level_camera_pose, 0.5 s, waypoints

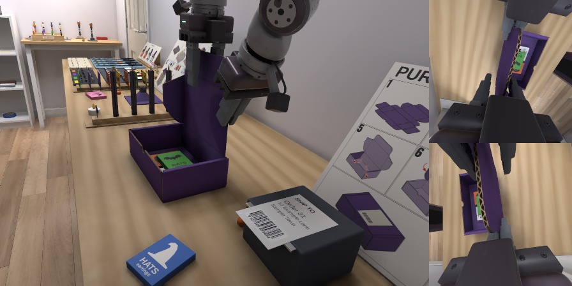R 34 171 514, -28 85 45, 86 1 52, 7. L -14 122 600, -1 100 0, -86 -1 -51, 40. Base. Camera 318, 3 40 91, 100 -6 0
R509543379472585545586501552007 L496530400499600500414499449040 B500500500

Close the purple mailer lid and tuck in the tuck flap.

R509543379472585545586501551000 L499514395499600500414499448030
